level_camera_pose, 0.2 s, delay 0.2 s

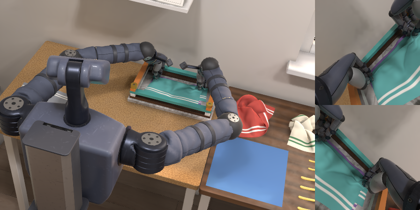R 288 1312 1525, 1 100 3, 8 -3 100, 0, tips 15 30 123, 20 44 123, 3 43 123, -12 47 122, -27 49 109. L 111 1312 1580, 1 100 4, -51 4 -86, 0, tips 16 -27 123, 20 -40 121, 5 -40 121, -12 -47 122, -28 -49 110. Base. Camera 2144, 5 69 72, 100 -8 0
R572828631501600503508497600000t500500500i500500500m500500500r500500500l500500500 L528828645501600504449504414000t500500500i500500500m500500500r500500500l500500500 B500500500

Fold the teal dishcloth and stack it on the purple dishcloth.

R572826630t503528489i498485492m502495497r500501500l499500500 L527826643t502474490i498510494m500502498
